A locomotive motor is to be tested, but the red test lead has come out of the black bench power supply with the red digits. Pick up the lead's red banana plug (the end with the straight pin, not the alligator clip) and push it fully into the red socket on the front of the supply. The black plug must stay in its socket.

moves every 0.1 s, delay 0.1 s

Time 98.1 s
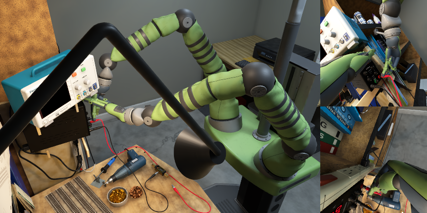C535 R431675480498555416460576551000t517534646i515556644m506536567e528591543 L443672466441578522572563472036t563378585i527338612m504317606e572597423

Rt500497500i500502499
Rt499492501i500505500m500499502
Rt498490500m500498506
Rt498491500i500502500m500499505
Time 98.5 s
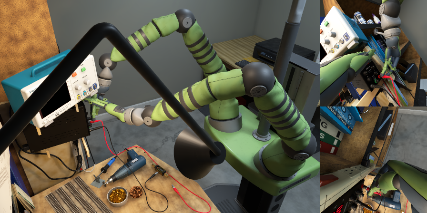C535 R431675480498555416459576551003t517529647i515560644m506534569e528591543 L443672466441577522572563472036t563378585i527338612m504317606e572597423

Ri500499500m500499509
R501499499500500499500
R503501499502502497500m501500507
R505502498503504494500m500501505
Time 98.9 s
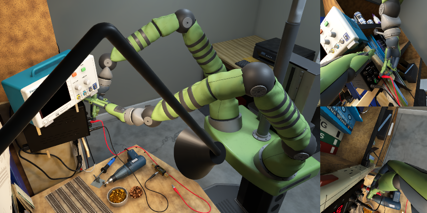C535 R431675480498555417461576551006t516525647i515559644m506533576e528591543 L443672466441577522572563472036t563378585i527338612m504317606e572597423

R508503497504506492500m500500504
R507502498504506492500
R505501499503504495500t499498499m500501504
Rm500501504
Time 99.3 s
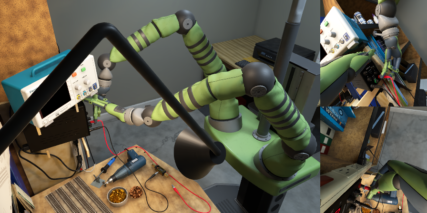C535 R433677479498559419471577557007t516525647i515559644m506533578e528591539 L443672466441577522572563472036t563378585i527338612m504317606e572597423

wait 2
Rt499499499i500498500
hold
R501500500t499502499i500497500
Rt499505498i500495500
Rt499505498i500495500
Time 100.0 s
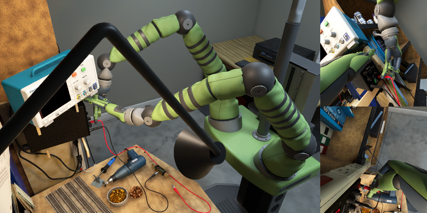C535 R433677480498559420472577557002t517529646i515557644m506534581e528591539 L443672466441577522572563472036t563378585i527338612m504317606e572597423

Rt499505498i500494500
Rt498502499i500495498
Rt499507499i501488494m500500497
Rt499514498i502482491
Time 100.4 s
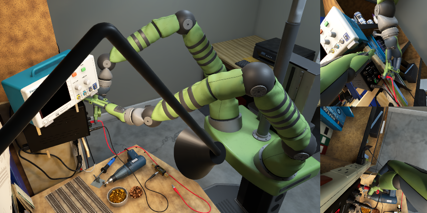C535 R433677480498559420472577557000t517535646i515556645m506534582e528591539 L443672466441577522572563472036t563378585i527338612m504317606e572597423

Rt499515498i502482492m500500496
Rt499515499m501500496
Rt500515499
R501500500m500500496
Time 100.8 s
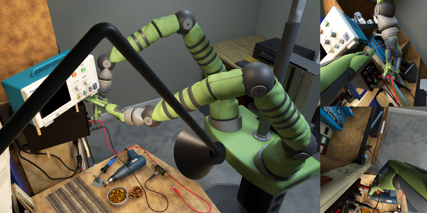C535 R433677480498559420472577557000t516535646i515555644m507534579e528591539 L443672466441577522572563472036t563378585i527338612m504317606e572597423

Rm500500496
hold
hold
R500498499t501525496i504476488m500500496
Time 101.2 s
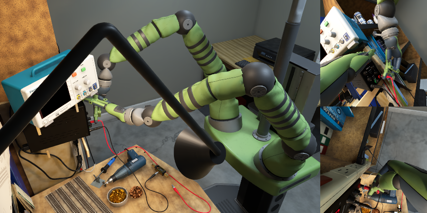C535 R433677480498559419472577557000t516535646i515555644m506534578e528591539 L443672466441577522572563472036t563378585i527338612m504317606e572597423

R500497499t501531494i504472485
R499496498t501532494i502470484
R498496497t502531494m501500496
R498497497t504530494
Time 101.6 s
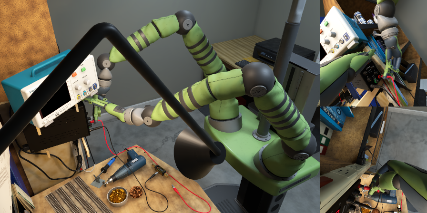C535 R433676479498559420472577558000t515536646i516555644m506534576e528591539 L443672466441577522572563472036t563378585i527338612m504317606e572597423

R497498497
hold
hold
hold
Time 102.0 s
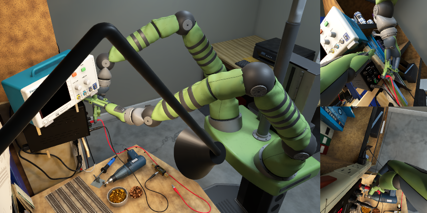C535 R432676479498560420472577558000t515536646i516555644m507534576e528591539 L443672466441578522572563472036t563378585i527338612m504317606e572597423

L504521499
hold
hold
hold
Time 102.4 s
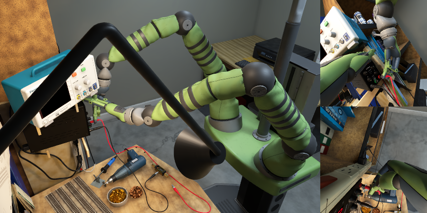C535 R432676479498560420472577558000t515536646i516555644m507534576e527591538 L443672466441578522572563472036t563378585i527338612m504317606e572597423

hold
hold
Rt505530495m500500496
hold
hold
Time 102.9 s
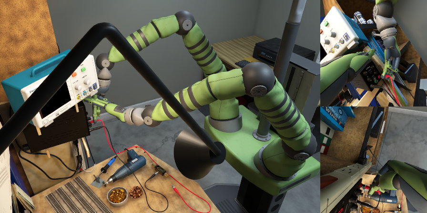C535 R432676479498560420472577558000t516536646i516555644m506534575e527591538 L443672466441578522572563472036t563378585i527338612m504317606e572597423

R498498497
R497498497
Rm500500496
hold
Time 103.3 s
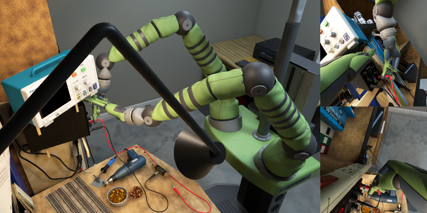C535 R432676479498560420472577558000t517537646i515556644m506534574e527591538 L443672466441578522572563472036t563378585i527338612m504317606e572597423

R497499497
hold
Rt504530494m501500496 Lm502538536
hold
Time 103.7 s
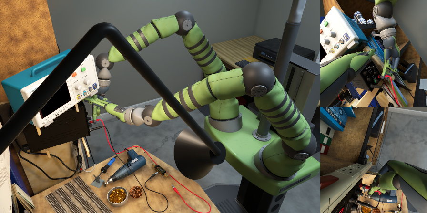C535 R432676479498560420472577558000t517537646i515556644m507534572e527592538 L443672466441578522572563472036t563378585i527338612m504317606e572597423

hold
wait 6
Lm502538536
R496499497
hold
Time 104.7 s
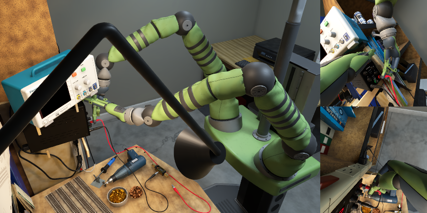C535 R432676479498560420472577558000t517537646i515556644m507534572e527592538 L443672466441578522572563472036t563378585i527338612m504317606e572597423

R496499496
R496498496
hold
Lm503538536
